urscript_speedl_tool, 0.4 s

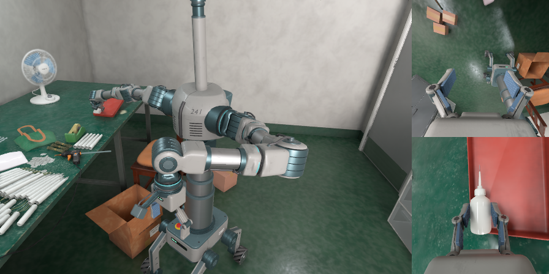R -746 731 1747, -24 67 71, 93 36 -3, 42. L -72 527 485, 0 100 0, -78 0 62, 96. Base. Camera 777, 2 47 88, 100 -4 0

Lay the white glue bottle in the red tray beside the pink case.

speedl(in_tool([0.017, -0.009, -0.016, 0.00, 0.00, 0.00]), a=5) # right
rq_move(175) # right
speedl(in_tool([0.000, 0.000, 0.000, 0.00, 0.00, 0.00]), a=5) # left
rq_move(0) # left
set_base([0.000, 0.000, 0.000])
